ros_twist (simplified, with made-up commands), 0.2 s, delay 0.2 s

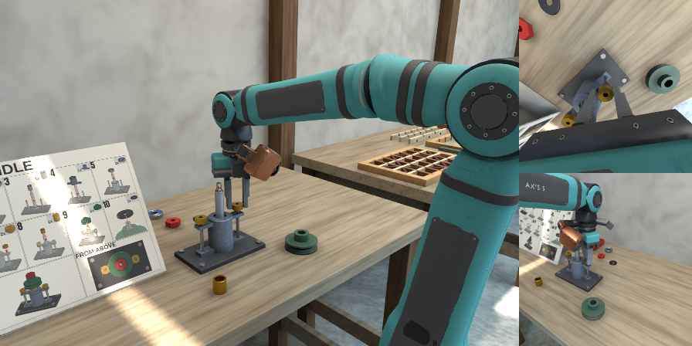R 489 68 113, 0 0 -100, -35 -94 0, 28. Base. Camera -325 541 489, 80 -52 -31, -55 -84 0

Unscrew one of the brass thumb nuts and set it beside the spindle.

twist: {linear: {x: -0.002, y: 0.003, z: -0.002}, angular: {x: -0.01, y: 0.00, z: -0.07}}
gripper: {position: 0.037}
cmd_vel: {linear: {x: 0.000, y: 0.000}, angular: {z: 0.00}}
